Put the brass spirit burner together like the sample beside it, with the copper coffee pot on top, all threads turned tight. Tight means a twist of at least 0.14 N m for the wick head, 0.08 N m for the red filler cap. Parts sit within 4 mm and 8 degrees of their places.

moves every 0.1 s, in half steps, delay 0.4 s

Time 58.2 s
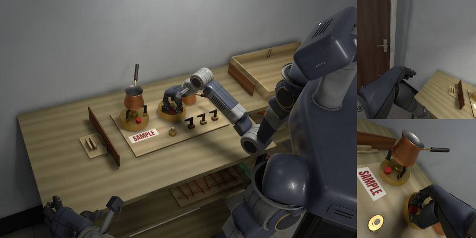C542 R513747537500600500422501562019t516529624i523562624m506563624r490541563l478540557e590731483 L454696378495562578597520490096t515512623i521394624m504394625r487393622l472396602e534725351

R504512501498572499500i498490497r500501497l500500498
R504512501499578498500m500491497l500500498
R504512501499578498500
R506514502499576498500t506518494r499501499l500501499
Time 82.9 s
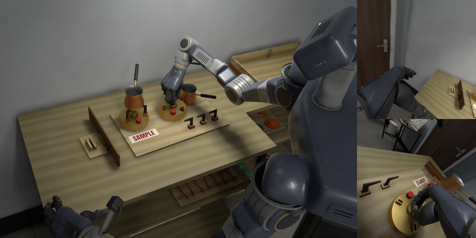C542 R514744549501600500448500415007t515537623i524558626m507559624r490541558l479539553e574701518 L454696378495562578597520490096t515512623i521394624m504394625r487393622l472396602e534725350

R504506499500600500500i498494498r499501499l500501499
R504508499500606500500
R504508499500608500500
R504508499500610500500
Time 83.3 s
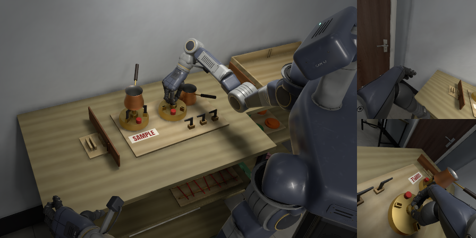C542 R514744549500600501420500440006t514537623i524557625m507559624r490541557l479540552e580712512 L454696378495562578597520490096t515512623i521394624m504394625r487393622l472396602e534725351

R504510499498610499500
R504510499498608499500
R504510499501608498500t504509497m499494498r500501500l500501500
R504510499501608498500e485504479
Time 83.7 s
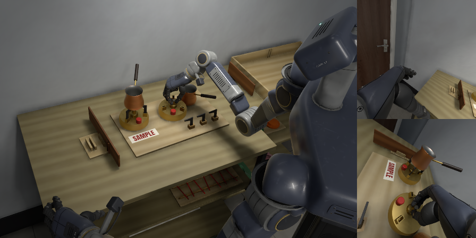C542 R514744548500600500402500517007t514537623i524557625m507559624r490542556l478541551e587725495 L454696378495562578597520490096t515512623i521394624m504394625r487393622l472396602e534725350

R504510499499608498500
R504510499499610498500
R504510499499610498500
R504510499499610498500
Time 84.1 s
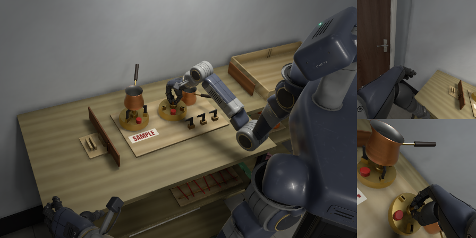C542 R514745548500600500445500584006t514537623i524557625m506559624r490543556l478542551e586729486 L454696378495562578597520490096t515512623i521394624m504394625r487393622l472396602e534725351

R504508499499606498500t502507498i499495499m500497499
R504506499499592498500t501503500i500499500m500499500
R504504499499568498500t500499500i500501500m500501500
R505498497498514499500t500499500i500503500m500503500
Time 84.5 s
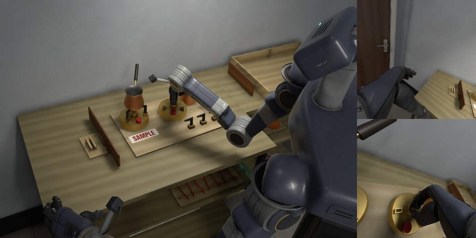C542 R513745548499600500525500597006t515536623i524557625m506558624r490543556l478542551e572723488 L454696378495562578597520490096t515512623i521394624m504394625r487393622l472396602e534725351

R505492497498460499500t500497500i500505500m500504500
R507490498500422500500t500496500i500505500m500504500
R505492497500400500500m500503500e576544491
R504496499500394500500i500504500m500502500r500499502l501498502
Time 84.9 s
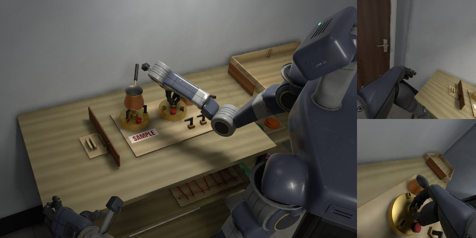C542 R513744548500600500563500577010t514534624i524558625m506560625r490543556l478542551e562716490 L454696378495562578597520490096t515512623i521394624m504394625r487393622l472396602e534726351

R502498501500392500500t501498500m500502500r500498506l500499502
R502500501500392500500t501498500r500499505l501498505
R502500501500394500500t500498501m500501501r500499503l500500504
R503498503499394502500t500498501r500500502l501500502
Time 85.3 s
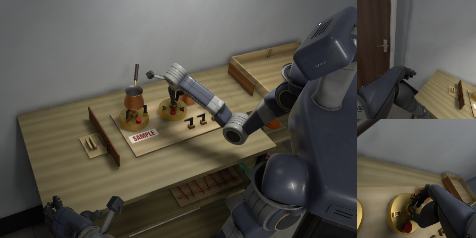C542 R514743548500600499499501600018t514531624i524563625m506564625r490542557l478541552e577725488 L454696378495562578597520490096t515512623i521394624m504394625r487393622l472396602e534726350

R503498503499392502500i500501500r500500502l500500502
R503500503499392502500r500500502
R501500502500392500500m500501500r500500502l500500502
R501498502500392500500r500500502
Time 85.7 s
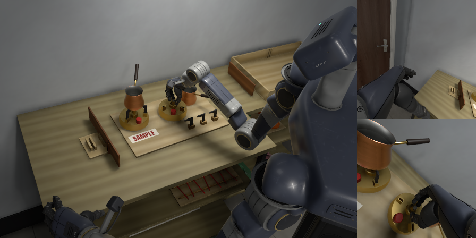C542 R514743548501600500426501567022t515528624i524565625m506565625r490541562l478540556e586728488 L454696378495562578597520490096t515512623i521394624m504394625r487393622l472396602e534725350

R501498502498392499500r500500502l501500501
R501500502498394499500
R500500500499396502500t500505500i500497500m500495500r500499501l501499501
R501502498499410502500t500506500i500496500
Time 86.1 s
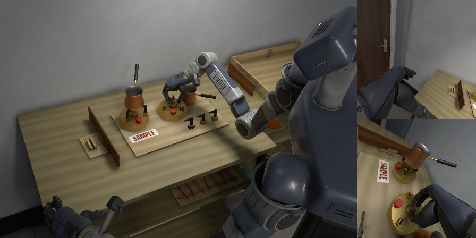C542 R514743548501600501400501491024t515528625i524566625m506566626r490541564l478540558e585722501 L454696378495562578597520490096t515512623i521394624m504394625r487393622l472396602e534725350

R502504499500430500500i500496500m500494500
R502502499500462500500t500505500i500496500m500495500
R502500499500488500500i500496500
Rt500501499i500498500m500499499
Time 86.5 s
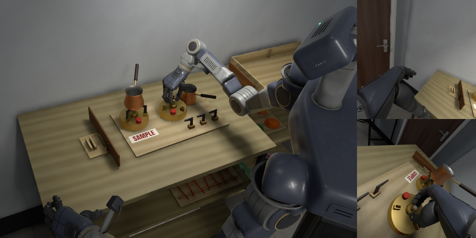C542 R514744549500600500435500424017t515531625i524564625m506563626r490540566l479539559e577706516 L454696378495562578597520490096t515512623i521394624m504394625r487393622l472396602e534726351

Rt500504498m500498498r500500499
R502500501500506500500t501507498i499499499m500496498r500500497l500500497
R502502499500528500500t501508498i499498499
R502504499501554502500r500500497l501500497
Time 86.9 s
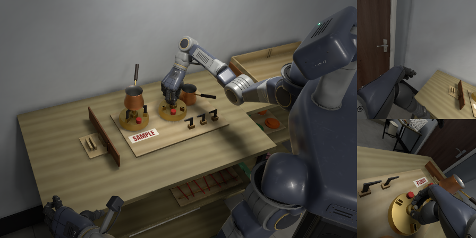C542 R514744549500600500449500414010t515535625i524560625m506559626r490540566l479539560e574701518 L454696378495562578597520490096t515512623i521394624m504394625r487393622l472396602e534726350

R503504497502580501500i499497499m500496498r500500497l501501497e549570454
R503506497500600500500t502508498m500495498
R503506497500608500500t503509497i499496499m500494498r500500497l500500498
R503506497500608500500t503510497i499496499r500501497l500500498
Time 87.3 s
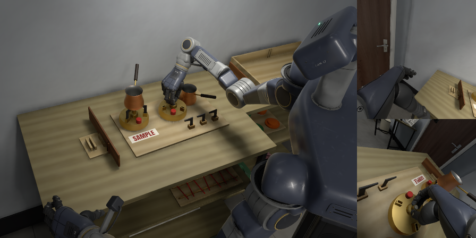C542 R514745549500600500432500427008t515537624i524560625m506559625r490540563l479539557e578708515 L454696378495562578597520490096t515512623i521394624m504394625r487393622l472396602e534726351

R501506496500608500500l500500498
R501508496500608500500r500501498l500501498
R501508496500608500500
R501508498498608499500t504510497r500501498l500501499
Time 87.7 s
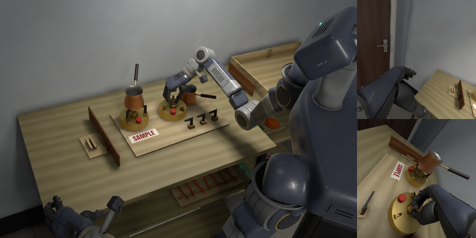C542 R514745548500600501400500496007t514537624i523559625m506558625r490540559l479540554e587723500 L454696378495562578597520490096t515512623i521394624m504394625r487393622l472396602e534725351

R501508498498608499500
R501508498501610498500
R501508498501610498500r499501499l500501499
R501508498500608500500
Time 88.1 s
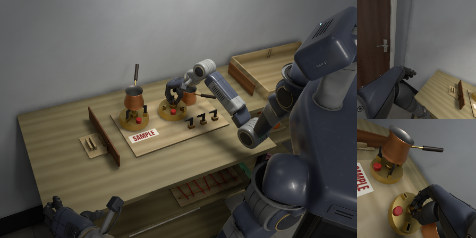C542 R514745548500600500429500571007t514537624i523559625m506558625r490541557l478541552e587728487 L454696378495562578597520490096t515512623i521394624m504394625r487393622l472396602e534725351

R500508500498608499500e427462522
R500506500498606499500t503507498i500497499m500497499r500501500
R502506501499592498500t501502500i500499500m500499500r501500500
R502502501499566498500t500499500i500501500m500501500
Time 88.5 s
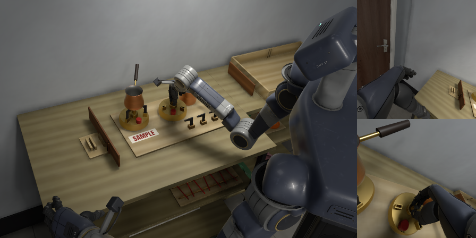C542 R513745548500600500504500600007t514537624i523559625m506558625r490542556l478542551e576725487 L454696378495562578597520490096t515512623i521394624m504394625r487393622l472396602e534725351

R502496499500514500500t500498500i500503500m500502500r500499500
R504490499500460500500t500497500i500504500m500503500
R504488499500422500500t500496500i500505500m500504500
R504492499500402500500t501495500m500506500r500498503l500499501
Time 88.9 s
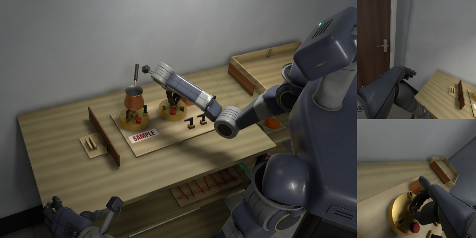C542 R513745548500600500561500579008t514536624i524559625m506558625r490542556l478542551e564718490 L454696378495562578597520490096t515512623i521394624m504394625r487393622l472396602e534726351

R504496499500394500500t501495500r500499506l501498505
R502498499500392500500l500498504
R502500501500392500500t501498500r500500503l501499506
R504500501500394500500r500500502e546510507
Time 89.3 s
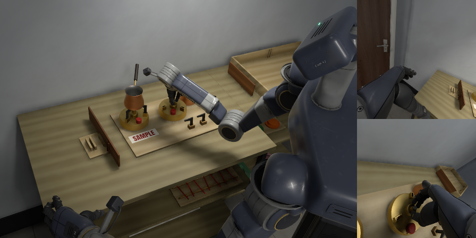C542 R514743548500600500519500598018t514532624i524565625m506563625r490541557l478542551e573723489 L454696378495562578597520490096t515512623i521394624m504394625r487393622l472396602e534726350

R503500503500394500500r500500502l501500504
R503500503500392500500r500500502l500500502
R501500502499392502500r500500502
R501500502498394501500r500500502
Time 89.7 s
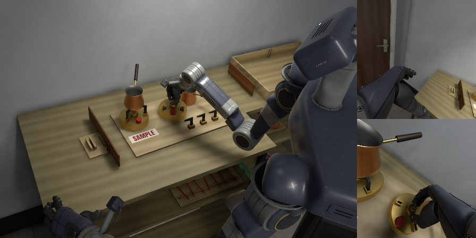C542 R514743548501600500441501581023t515528624i524565625m506566625r490540562l479539557e585728487 L454696378495562578597520490096t515512623i521394624m504394625r487393622l472396602e534725350

R501498502498394499500
R502498501498392499500
R502500501500392500500
R502502501499396502500t500503500i500498500m500496500
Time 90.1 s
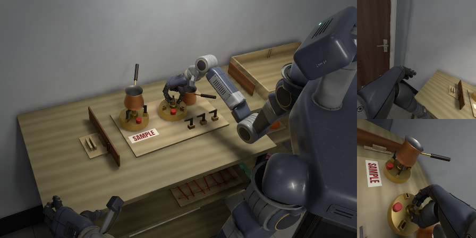C542 R514743548501600501401501512023t515528624i524565625m506566625r490540565l479539559e587724497 L454696378495562578597520490096t515512623i521394624m504394625r487393622l472396602e534725350

R502502501499410502500t500504500i500497500
R500502500500430500500m500495500
R501502498500462500500t500503500i500497500m500495500
R502500499500488500500t500503500i500497500m500495500
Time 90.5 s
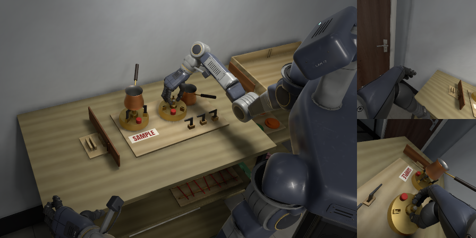C542 R514744549500600501417501444023t515528624i524565625m506566625r490540566l479539559e582715509 L454696378495562578597520490096t515512623i521394624m504394625r487393622l472396602e534725351

Rt500503500i500497500m500497500
Rt500503500i500497500m501500500
Rt500501500i500501500m500498499
R502500499500506500500t500505498i499499499m500496498r500500498l500500498
